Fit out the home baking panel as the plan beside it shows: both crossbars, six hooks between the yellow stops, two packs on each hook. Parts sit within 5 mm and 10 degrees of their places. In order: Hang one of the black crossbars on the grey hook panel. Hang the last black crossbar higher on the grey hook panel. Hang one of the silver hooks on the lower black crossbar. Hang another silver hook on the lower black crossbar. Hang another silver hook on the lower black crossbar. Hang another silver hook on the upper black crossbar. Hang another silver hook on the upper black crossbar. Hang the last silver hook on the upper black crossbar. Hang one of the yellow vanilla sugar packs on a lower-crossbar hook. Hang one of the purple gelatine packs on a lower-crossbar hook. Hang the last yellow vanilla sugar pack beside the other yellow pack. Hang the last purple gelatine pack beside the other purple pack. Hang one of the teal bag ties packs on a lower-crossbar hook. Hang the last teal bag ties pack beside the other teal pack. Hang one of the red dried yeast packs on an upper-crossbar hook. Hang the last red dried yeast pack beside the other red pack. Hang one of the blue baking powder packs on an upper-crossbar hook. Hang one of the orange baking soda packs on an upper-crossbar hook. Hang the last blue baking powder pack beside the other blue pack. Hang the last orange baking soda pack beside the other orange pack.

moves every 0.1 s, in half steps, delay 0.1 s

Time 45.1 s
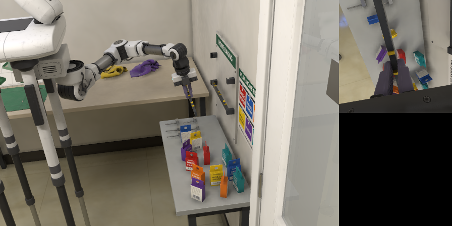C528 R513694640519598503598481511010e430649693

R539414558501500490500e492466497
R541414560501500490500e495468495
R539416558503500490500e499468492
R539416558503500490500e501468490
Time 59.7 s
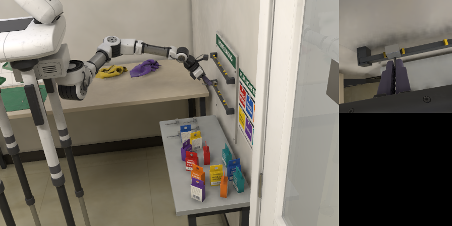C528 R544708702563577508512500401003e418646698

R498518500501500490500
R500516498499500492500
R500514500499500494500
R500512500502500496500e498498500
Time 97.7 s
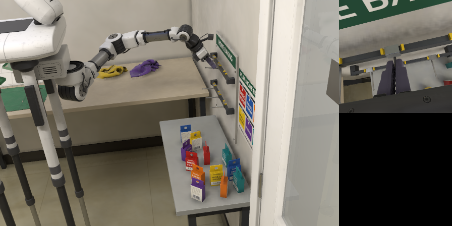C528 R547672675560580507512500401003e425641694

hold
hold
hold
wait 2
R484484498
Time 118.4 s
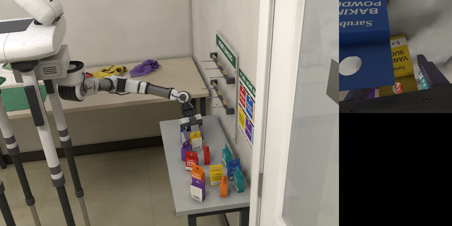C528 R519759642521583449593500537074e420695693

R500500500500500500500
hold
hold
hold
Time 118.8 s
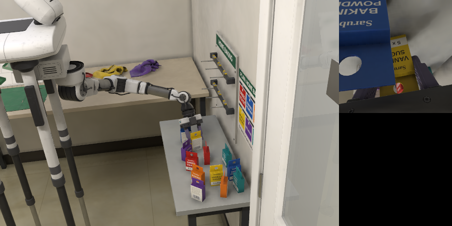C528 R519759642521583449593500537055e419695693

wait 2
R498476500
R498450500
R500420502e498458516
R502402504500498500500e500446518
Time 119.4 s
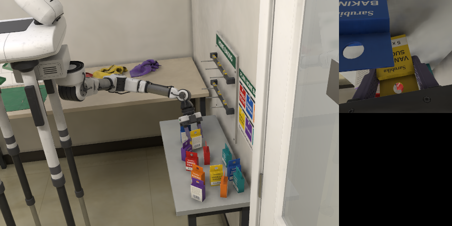C528 R519755642521583449593499537055e419693694

R505396522504486503500e496436521
R509402543507472507500e488432522
R515426573509454509500e482438520
R520450598511438509500e476442519
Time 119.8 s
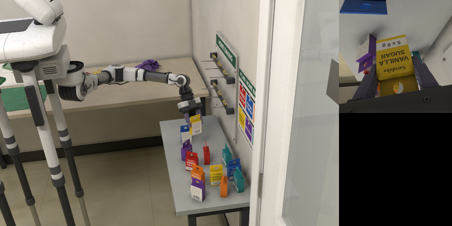C528 R519735646524585453589500546055e418681698

R521472612509428507500e472450517
R522484620508424503500e472456515
R522490620506422497500e469464514
R524488620503422494500e471470511
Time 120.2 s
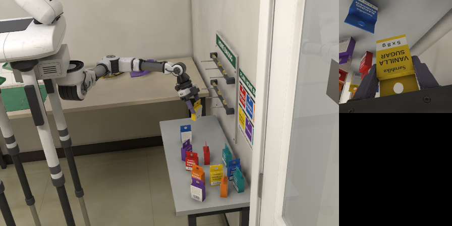C528 R523727669538589474557500582055e412670702

R522486618499424488500
R521486610496430486500
R516486587496444484500
R511492559497462488500
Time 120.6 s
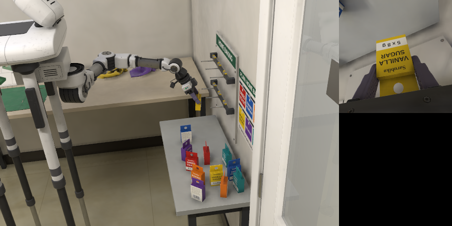C528 R528724693551586498507498600055e407666704

R506498530499480494500e496496500
R503498512500492498500e498492500
R500500500
hold
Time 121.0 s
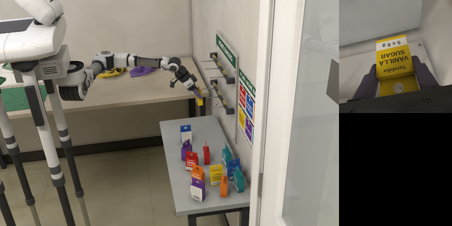C528 R529723701556583507488499599055e406666704

hold
hold
R512500501e511496495
R527502503e526496495
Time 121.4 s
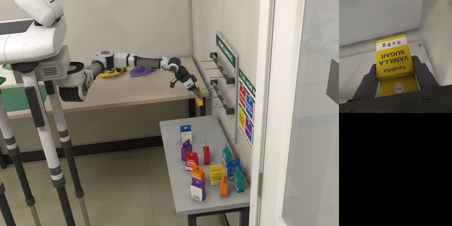C528 R529723701556583507488499599055e406666704

R538504501500502498500e533502488
R541506503
R547498504
R545504505
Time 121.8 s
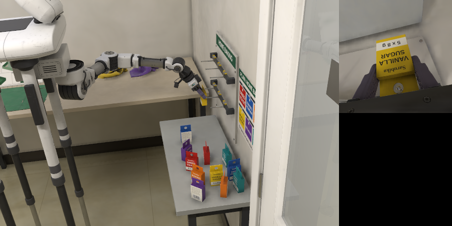C528 R536723702556582507489500599055e412666702

R543504503
R533508504
R518506502
hold
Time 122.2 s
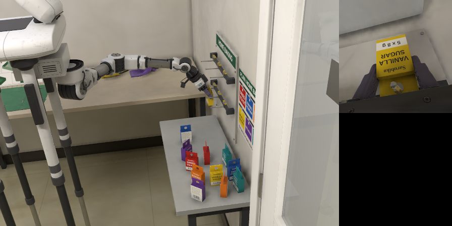C528 R544725703556583506489500599055e420668699

hold
hold
R500500502500500500519
hold
hold
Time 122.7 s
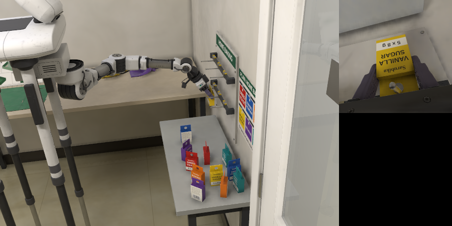C528 R545725703556582506489500599055e421669698

hold
hold
hold
hold
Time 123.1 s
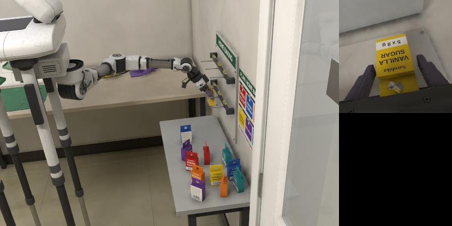C528 R545725703556582506489500599074e421669698

hold
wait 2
R477496497e477492511
R455492493e456486521
R430492486502502504500e441478525
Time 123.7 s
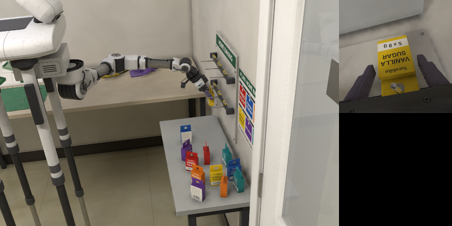C528 R542725702556582507489500599074e420668699

R422496471505504509500e444474523
R431504444513510521500e477462509
R448522418518516532500e523460491
R466522401521520538500e556454477
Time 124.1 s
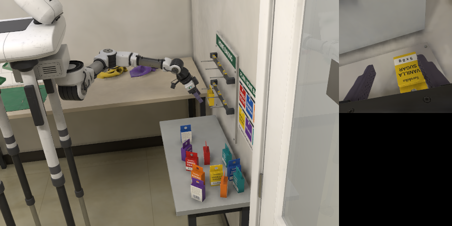C528 R528725694549587509494493600074e410663703

R471528395521522542500e578462464
R473528394521524544500
R473528394520524546500
R473526394518524546500
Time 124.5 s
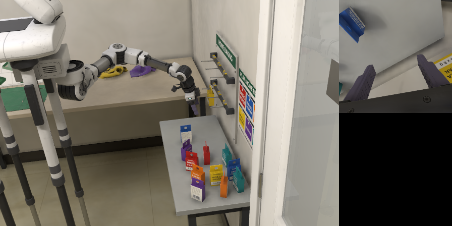C528 R522730672523596517514479597074e424655697

R471524395516524546500e594496430
R474524396514524547500e592500423
R474522396512524547500e587510417
R473522394508522547500e584522409
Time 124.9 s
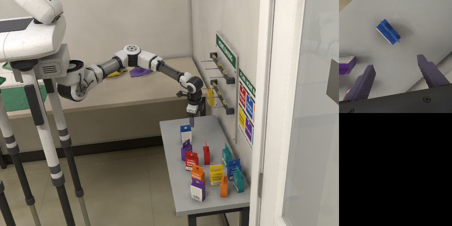C528 R517736650495596526537478590074e443654683

R473522394506522548500e577530404
R474522398505522546500e571534399
R475520406503520544500
R481514426502514534500
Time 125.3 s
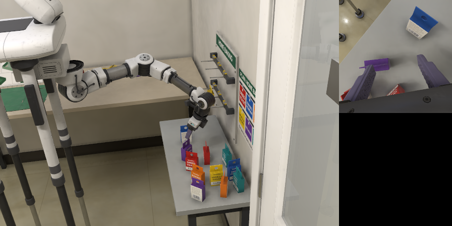C528 R512740629468589532557491582074e460660664

R488510447501510524500
R493504475
R497502492500502504500
R500500500
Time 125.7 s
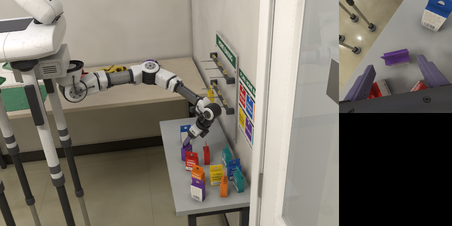C528 R510742619457583535562499578074e467666652

hold
R500502500
R497516504
R491530509
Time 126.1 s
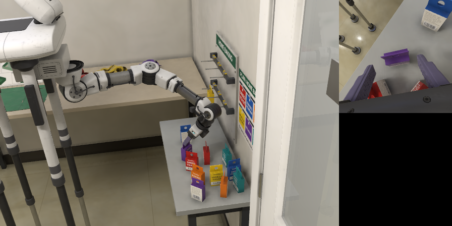C528 R510742619457583535562500578074e467666652

R487544512e495516509
R487548512e493518509
R487550512e495522507
R485550512e493524509
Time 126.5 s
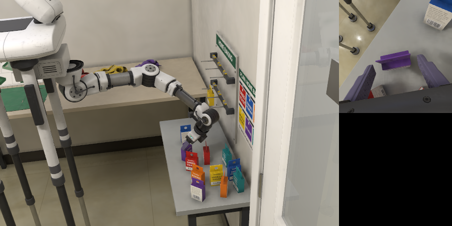C528 R507751622457583535562500578074e466669653

R489542509e497520504
R491528507
R496516502
R498506502
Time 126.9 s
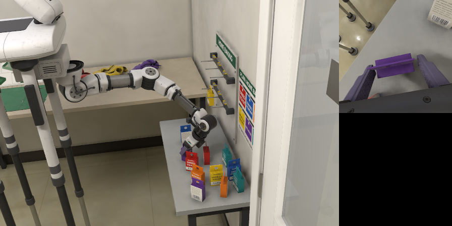C528 R505759623457583535562499578074e465673654

R500500500
R500498500500500500479
hold
hold
hold
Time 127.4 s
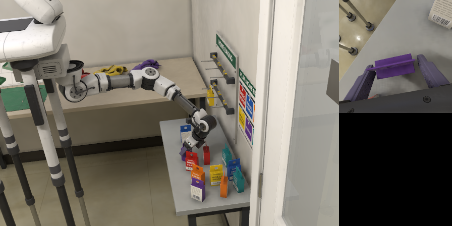C528 R505759623457583535562499578074e465674654

hold
hold
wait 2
R500478502
R502458504498504498500
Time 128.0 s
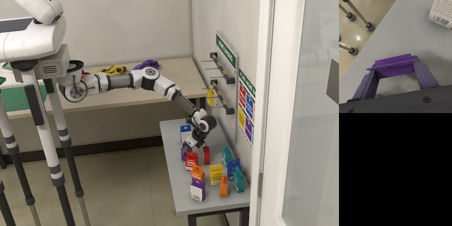C528 R505759623457583535562499578055e465674654

R510452515490518497500
R515460528479534496500
R523466544471554495500e467460562
R528468553467568494500e460458571
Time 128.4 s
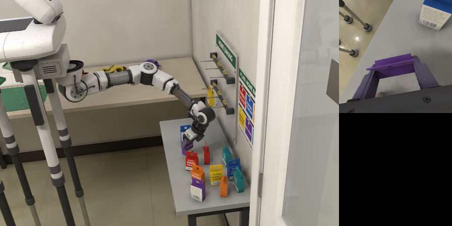C528 R507751626463586534572503570055e462668660

R533468558469578490500e450460574
R533468560473582489500e446468573
R533468560478584486500e446470567
R535466560482584486500e441468563
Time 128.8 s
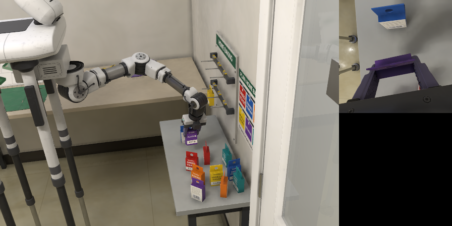C528 R513744638486595528597508522055e453660674

R533468560490584483500e440472557
R535466560494584483500e436480556
R535464560500586480500e434480552
R535462560506586479500e433484548
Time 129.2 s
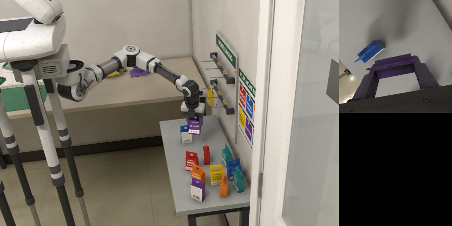C528 R520737651512597521593497463055e440655687

R533464558511584477500e436488542
R533462558515582476500e436486538
R531464559521578473500e438490534
R531464555523570473500e447492526
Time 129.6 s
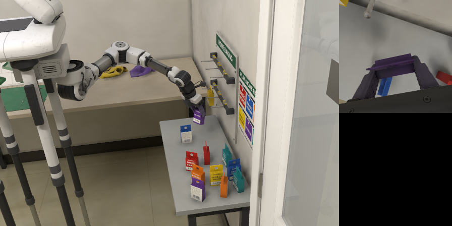C528 R527729664537592513554490416055e426651695

R523472542522554479500
R518480530516538486500
R508492515509520491500
hold
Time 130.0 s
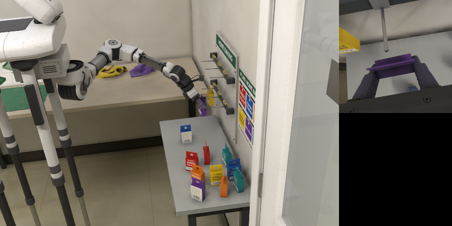C528 R531724672554584508518498402055e418650699

R500500500
R500500500500500500500
hold
R502500500
R514500500
